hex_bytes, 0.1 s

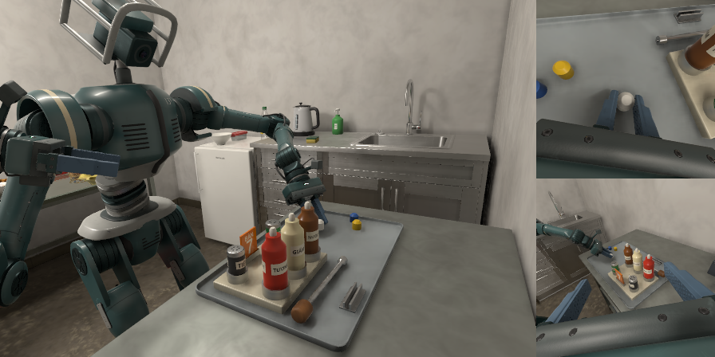R -261 100 488, 88 29 38, 42 -7 -91, 110. L 118 350 776, 33 74 -58, -87 0 -50, 23. Base. Camera 390, -2 27 96, 100 6 0

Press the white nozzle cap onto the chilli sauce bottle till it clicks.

8008008008008008000008B77FE7357E980281BE02800800800
